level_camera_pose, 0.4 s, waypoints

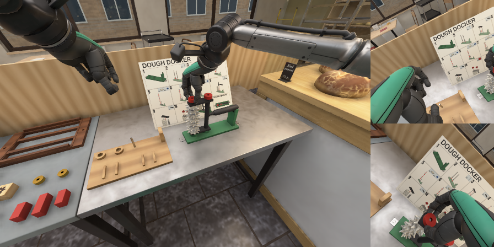R 14 230 416, -1 100 0, -49 0 87, 22, tips 14 28 124, 24 65 125, 5 64 125, -10 43 56, -22 42 51. L -177 138 318, 25 97 9, 35 0 -94, 25, tips 16 -19 106, 16 -75 108, 7 -44 74, -10 -40 66, -21 -40 59. Base. Head 10 24. Camera 418, -3 64 77, 100 5 0
R504557354499600500451500587022t500500500i500500500m500500500r500500500l500500500 L456534329525597509535500406025t500500500i500500500m500500500r500500500l500500500 B500500500 E500500

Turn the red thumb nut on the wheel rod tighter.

R503558354499600500476500597007t504521493i498490497m500489496r500499500l501499500 Ll499500499 E499500
